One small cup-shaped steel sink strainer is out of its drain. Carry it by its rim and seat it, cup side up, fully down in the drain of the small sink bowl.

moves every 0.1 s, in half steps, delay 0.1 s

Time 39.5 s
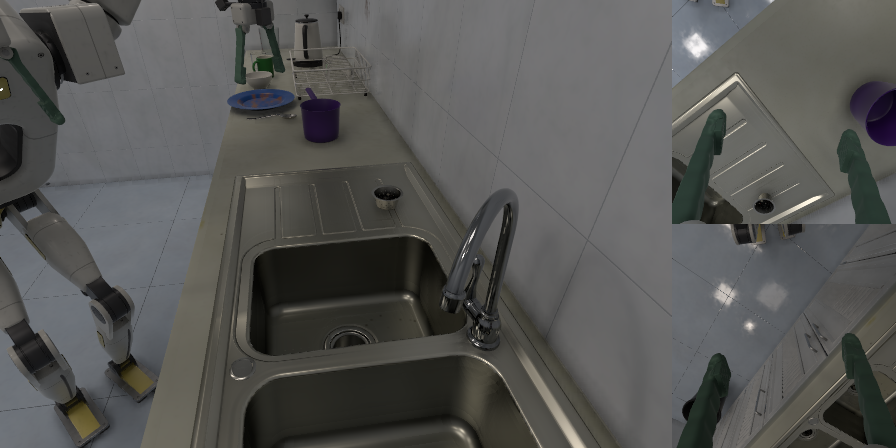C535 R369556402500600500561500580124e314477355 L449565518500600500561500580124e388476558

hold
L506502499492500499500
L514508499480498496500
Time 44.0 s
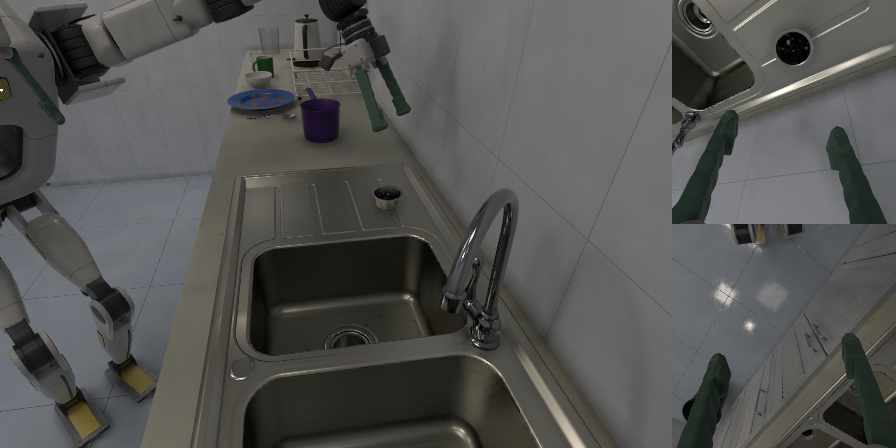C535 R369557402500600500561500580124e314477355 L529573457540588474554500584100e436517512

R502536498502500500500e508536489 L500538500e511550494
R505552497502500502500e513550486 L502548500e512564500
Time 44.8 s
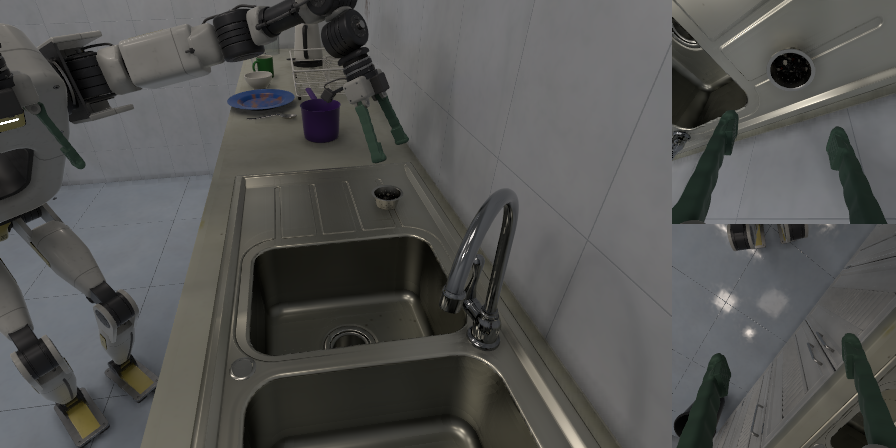C535 R371578401497600503561499579124e319496350 L529592457539588475554500584100e440539513

R507556493503500505500e516554489 L502540498e506542511
R507556495e516554489 L500538500e506542511
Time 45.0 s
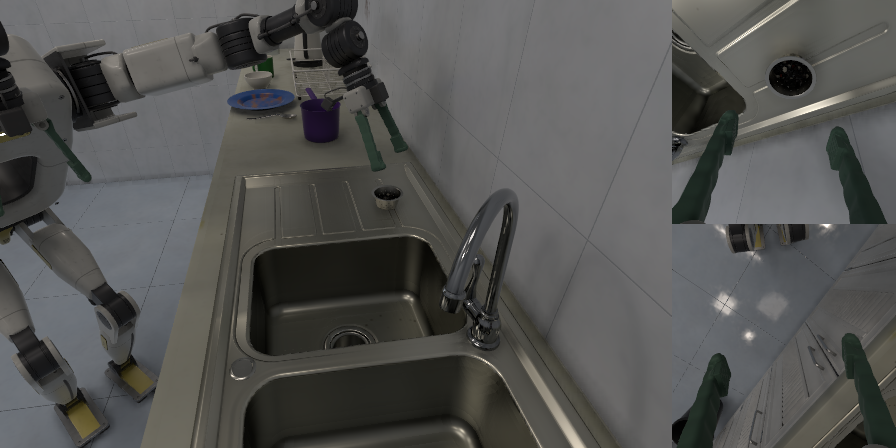C535 R372584400495600505561499579124e321502348 L529597457539588475554500584100e441544514

R507552495502500502500e516552489 L498536502e506540511
R505542497502500502500e512546492 L498526502e504532511
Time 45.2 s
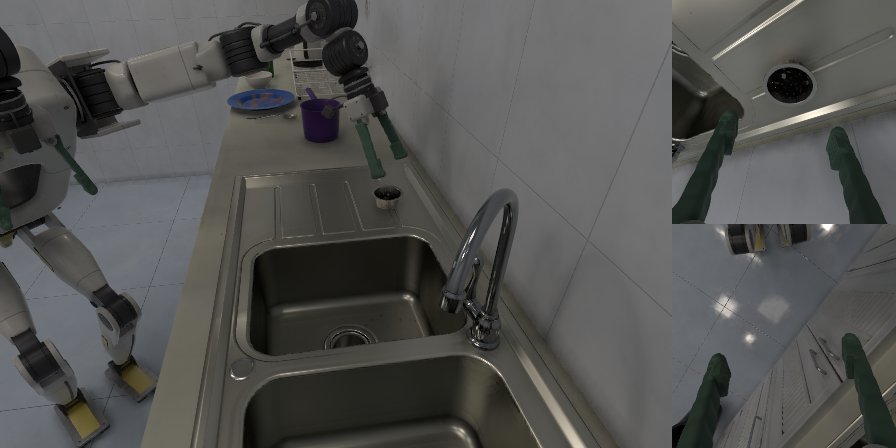C535 R373591399494600505561499579124e322508347 L529601457539588475554500584100e442549515

R505524497e505530497 L500512502500500500500e503520507
L500500500
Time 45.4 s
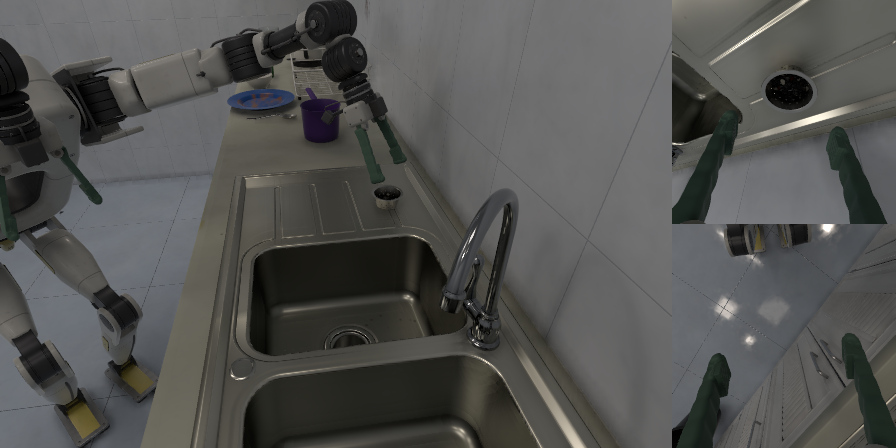C535 R373595399493600506561499579124e324514346 L529604457539588475553500585100e442552516

hold
R498500502
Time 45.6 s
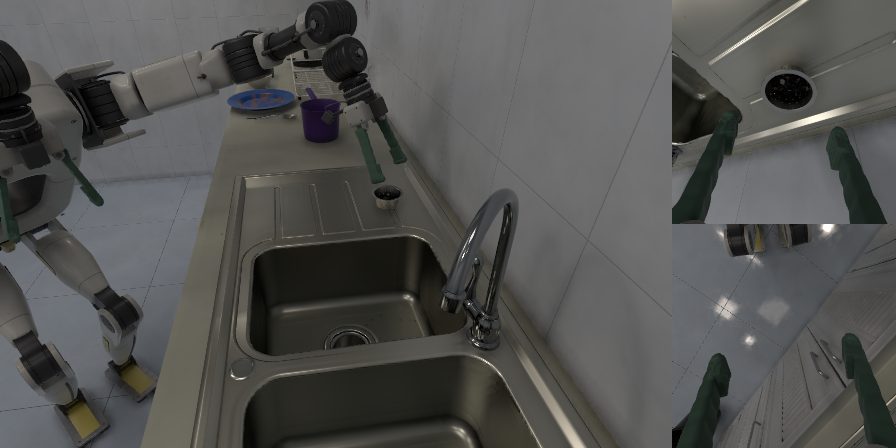C535 R373595399493600506561499579124e324515346 L529603457539588475554500584100e443553516

L500504500500500500500
hold
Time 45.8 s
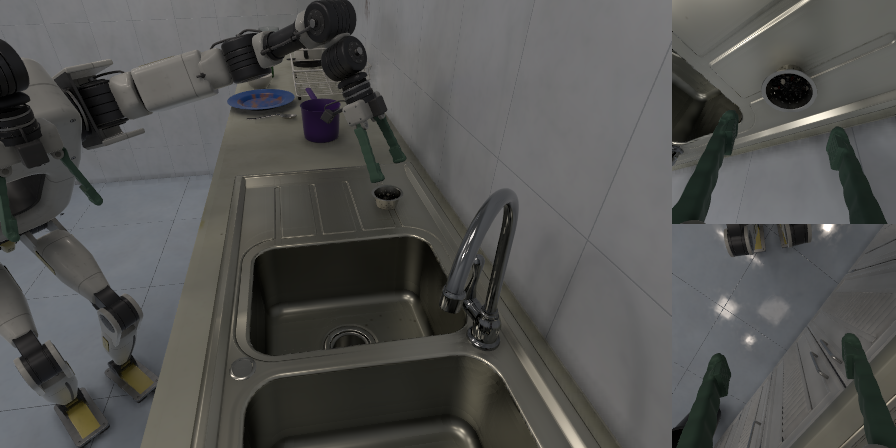C535 R373595399493600506561499579124e324515346 L529603457539588475554500584100e442553516

L500508500
L500520500e499500506
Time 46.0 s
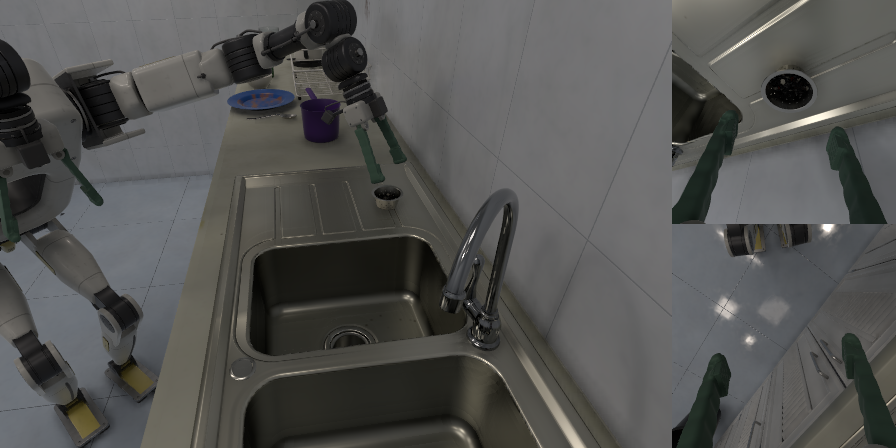C535 R373595399493600506561499579124e324515346 L529603457539588475554500584100e443553516

L502540500502500502495
L504560501503500505500
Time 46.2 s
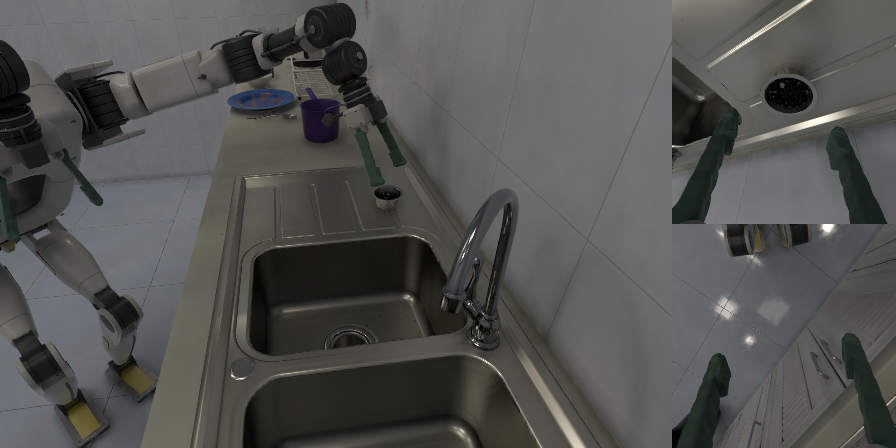C535 R373595399493600506561499579124e324515346 L529606457539588475554500584100e442553517

L504564501503500505494
L502548500503500505500
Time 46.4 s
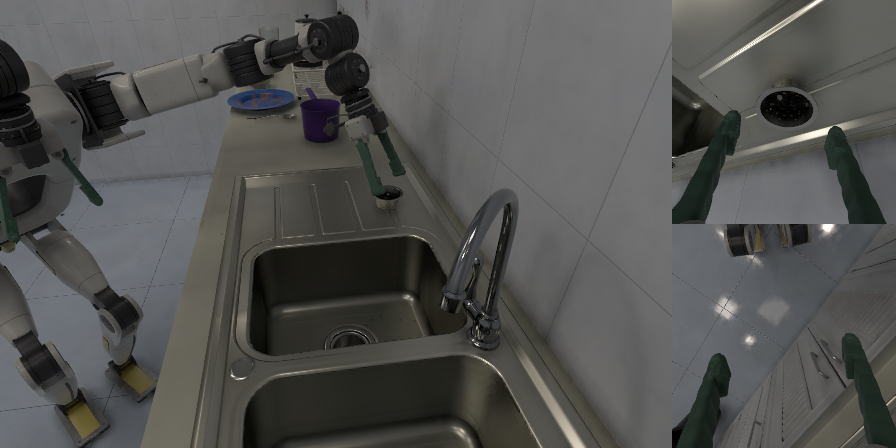C535 R373595399493600506561499579124e324515346 L529613457537590476553500585094e443555516

L500528500502500502494
L498514498
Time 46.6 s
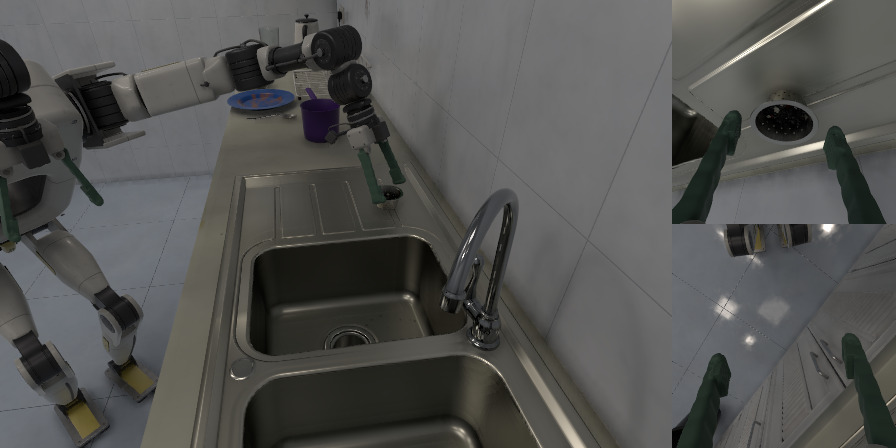C535 R373595399493600506561499579124e324515346 L530618458536590477553500584091e444558515

L500508500
hold
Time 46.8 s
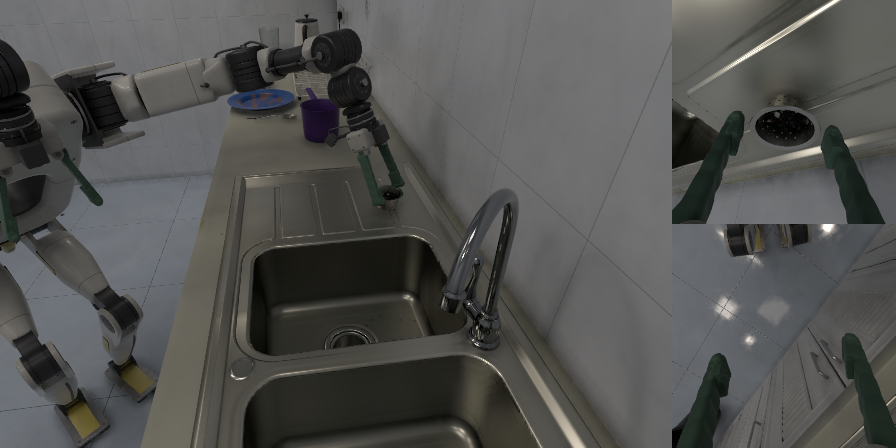C535 R373595399493600506561499579124e324515346 L529619457536590477554500584088e444559515

hold
L500500500500500500483
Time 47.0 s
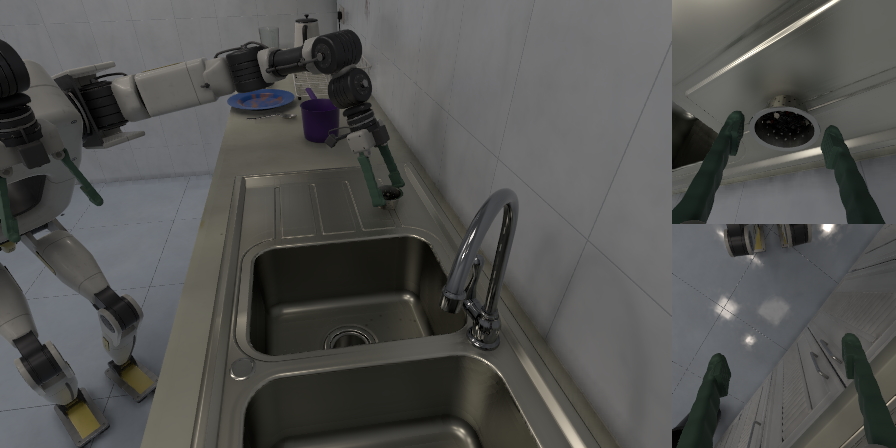C535 R373595399493600506561499579124e324515346 L529619457536590477554500584088e444559516

hold
hold
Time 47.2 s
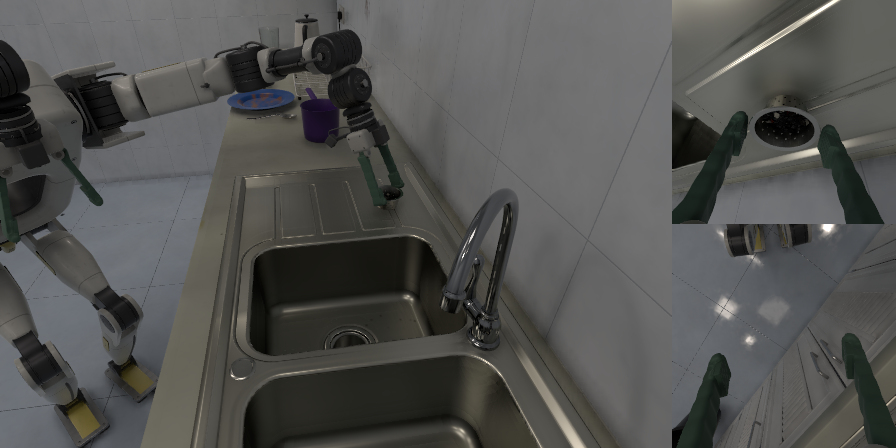C535 R373595399493600506561499579124e324515346 L529619457536590477553500584075e444559516

hold
hold
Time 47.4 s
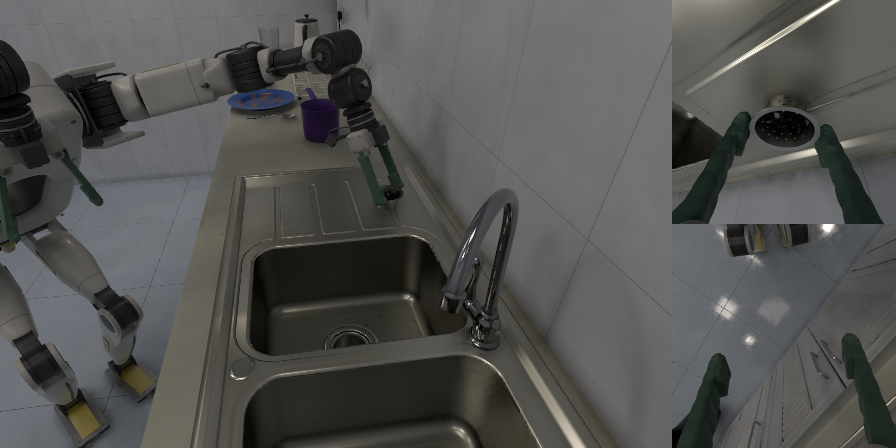C535 R373595399493600506561499579124e324515346 L529619457536590477553500584074e444559516

L500500500500500500495
hold
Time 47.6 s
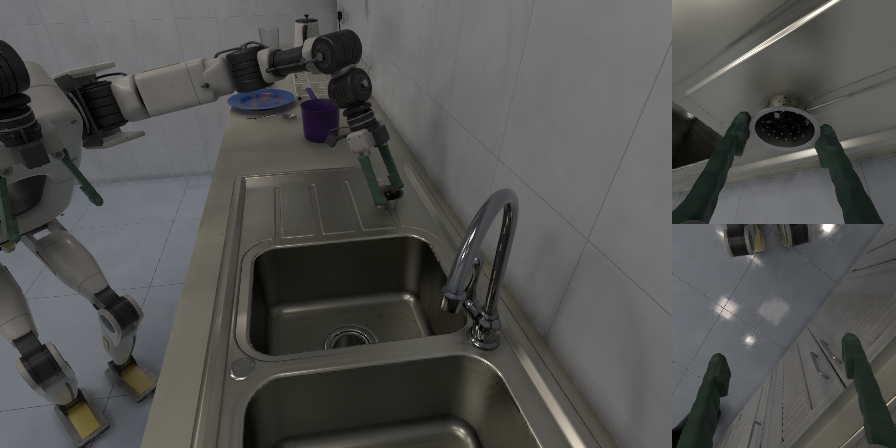C535 R373595399493600506561499579124e324515346 L529619457536590477553500584073e444559516

hold
L500488500
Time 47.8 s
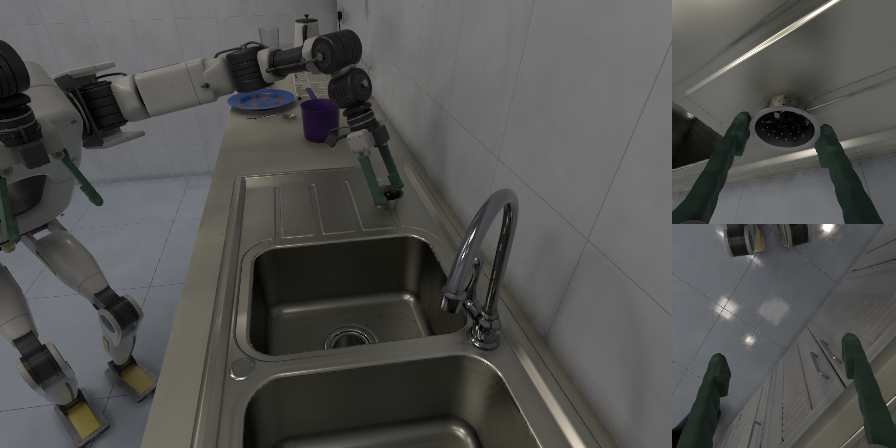C535 R373595399493600506561499579124e324515346 L529619457536590477553500584073e444559516

L499474496
Re500498500 L491458480e495464481
